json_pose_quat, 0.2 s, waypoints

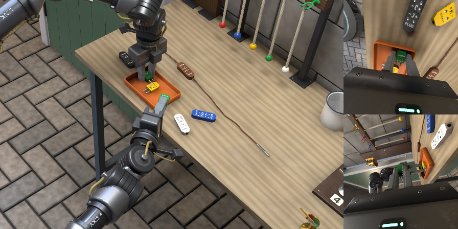R 583 383 119, 26 97 0, 0 0 -100, 12. L 528 590 21, 0 0 -100, 70 71 0, 29. Camera 580 -579 1163, 2 66 -75, 100 5 7
{"right": {"position": [0.583, 0.383, 0.119], "rotation": [0.700, -0.703, 0.092, -0.090], "gripper": 0.012}, "left": {"position": [0.528, 0.590, 0.021], "rotation": [0.000, -0.381, -0.925, 0.002], "gripper": 0.029}}

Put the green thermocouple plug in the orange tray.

{"right": {"position": [0.583, 0.382, 0.119], "rotation": [0.700, -0.702, 0.092, -0.091], "gripper": 0.000}, "left": {"position": [0.528, 0.590, 0.030], "rotation": [-0.001, -0.381, -0.925, 0.002], "gripper": 0.039}}
